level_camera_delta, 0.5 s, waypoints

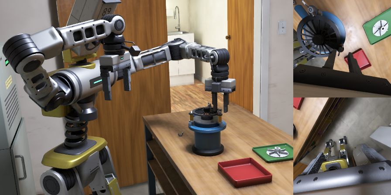R -108 273 1146, 0 100 0, -44 0 -90, 110. L 267 436 1428, 0 100 0, 82 0 -57, 34. Base. Camera 1497, -2 25 97, 100 6 0

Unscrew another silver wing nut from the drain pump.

R500500500 L516500477500500500500 B500500500
